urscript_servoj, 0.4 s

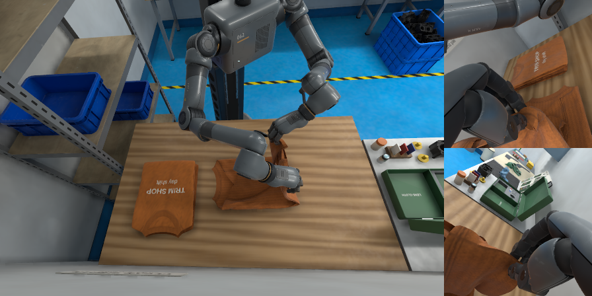R joints 36 44 -8 91 75 -76 -28, 663 -256 265, 12 15 -98, 63 75 20, 1, tips 18 43 121, 25 61 126, 6 60 126, -13 51 121. L joints 54 14 -38 94 79 -77 -32, 497 -164 267, -5 -21 -98, 18 96 -21, 0, tips 18 -45 120, 25 -61 125, 6 -60 125, -13 -53 121. Torso joints 672. Base. Camera 759 -529 957, -44 21 -87, 55 83 -8
servoj([0.6208, 0.7754, -0.1396, 1.5851, 1.3144, -1.3207, -0.4925]) # right
rq_move(253) # right
set_thumb([0.018, 0.043, 0.121]) # right
set_index([0.025, 0.061, 0.126]) # right
set_middle([0.006, 0.060, 0.126]) # right
set_ring([-0.013, 0.051, 0.121]) # right
servoj([0.9447, 0.2401, -0.6666, 1.6413, 1.3771, -1.3511, -0.5519]) # left
rq_move(255) # left
set_thumb([0.018, -0.045, 0.120]) # left
set_index([0.025, -0.061, 0.125]) # left
set_middle([0.006, -0.060, 0.125]) # left
set_ring([-0.013, -0.053, 0.121]) # left
set_torso([0.672])
set_base([0.000, 0.000, 0.0000])

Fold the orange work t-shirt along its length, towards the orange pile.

servoj([0.4469, 0.8066, -0.0366, 1.6351, 1.3730, -1.2801, -0.5957]) # right
rq_move(255) # right
set_thumb([0.023, 0.075, 0.103]) # right
set_index([0.023, 0.033, 0.113]) # right
set_middle([0.006, 0.045, 0.118]) # right
servoj([0.9178, 0.2129, -0.8098, 1.6596, 1.3122, -1.1822, -0.4903]) # left
set_thumb([0.023, -0.074, 0.103]) # left
set_index([0.023, -0.035, 0.114]) # left
set_middle([0.006, -0.046, 0.119]) # left
set_base([0.000, 0.000, -0.0003])
